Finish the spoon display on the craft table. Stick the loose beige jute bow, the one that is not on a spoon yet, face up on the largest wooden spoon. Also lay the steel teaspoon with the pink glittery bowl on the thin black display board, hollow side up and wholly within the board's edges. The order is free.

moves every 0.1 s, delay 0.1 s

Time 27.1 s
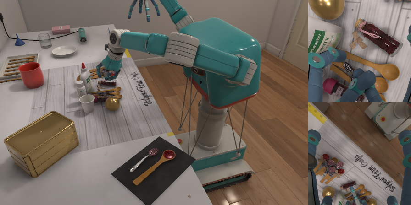C536 R491580547501600499528499404126t500427623i572500623m500572623r428500623e501550614 L450630481462591513531500595054t500583617i533500623m500516596r503500616e523573426

Lt500514489m500502494
Lm500500495
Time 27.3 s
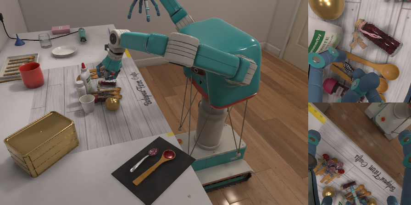C536 R491580547501600499528499404126t500427623i572500623m500572623r428500623e501550614 L450630481462591513531500595061t500592611i533500623m500518591r503500615e523573426

Lt500506495m500500495
Lt500505496m500500496
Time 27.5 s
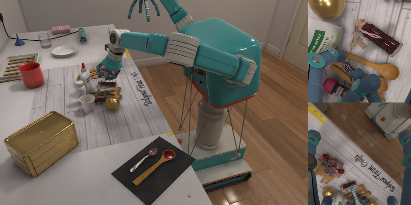C536 R491580547501600499528499404126t500427623i572500623m500572623r428500623e501550614 L450630481462591513531500595066t500598606i533500623m500518588r503500615e523573426

Lt500504496m500500495
hold
Lm500499496
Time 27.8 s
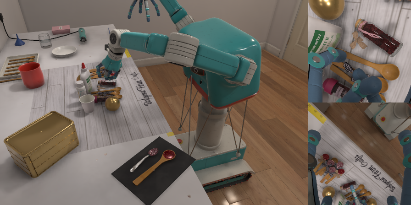C536 R491580547501600499528499404126t500427623i572500623m500572623r428500623e501550614 L450630481462591513531500595070t500602603i533500623m500518584r503500615e523573426

Lm500499496
hold
L500499501
L497505503500498500500
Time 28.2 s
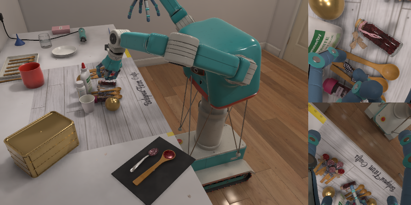C536 R491580547501600499528499404126t500427623i572500623m500572623r428500623e501550614 L450630481462591513531500595072t500602602i533500623m500517580r503500615e523573426

L494512504500496500500
L492516505500494500500
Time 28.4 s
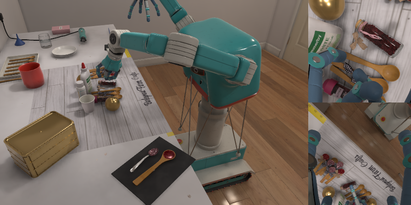C536 R491580547501600499528499404126t500427623i572500623m500572623r428500623e501550614 L450631482462591512530500595072t500602602i533500623m500517579r503500615e522573426

L491517506500493501500
L492517506500495501500
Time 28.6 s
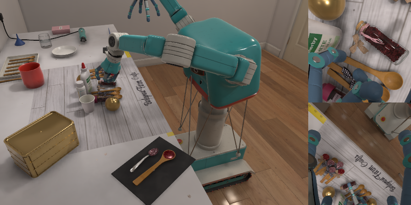C536 R490580547501600499528499404126t500427623i572500623m500572623r428500623e501550614 L448635482461592511526500597072t500602602i533500623m500517579r503500615e521575429

L493516504500497500500
L493513502
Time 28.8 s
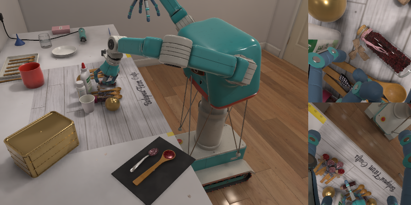C536 R491580547501600499528499404126t500427623i572500623m500572623r428500623e501550614 L446639484460591509522500598072t500602602i533500623m500517579r503500615e519577431

L494512502
L496510501
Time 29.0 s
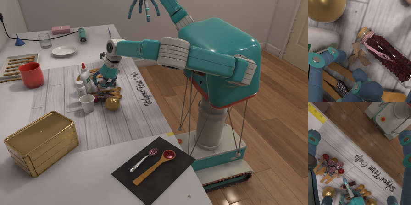C536 R490580547501600499528499404126t500427623i572500623m500572623r428500623e501550614 L444642484461592509521500598072t500602602i533500623m500517579r503500615e517579432

L498507500
L499502500
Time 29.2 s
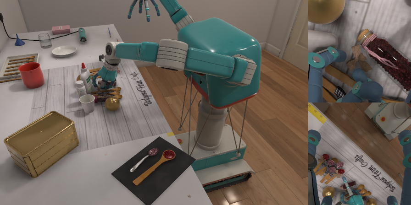C536 R491580547501600499528499404126t500427623i572500623m500572623r428500623e501550614 L443645485461591509521500598072t500602602i533500623m500517579r503500615e516581433

hold
hold
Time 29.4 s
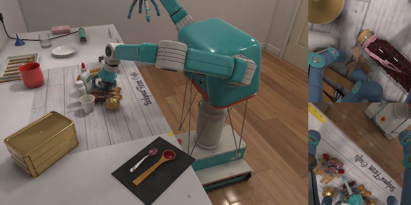C536 R491580547501600499528499404126t500427623i572500623m500572623r428500623e501550614 L442646484460591509521500598072t500602602i533500623m500517579r503500615e516581433

Li492500501
Li493500501
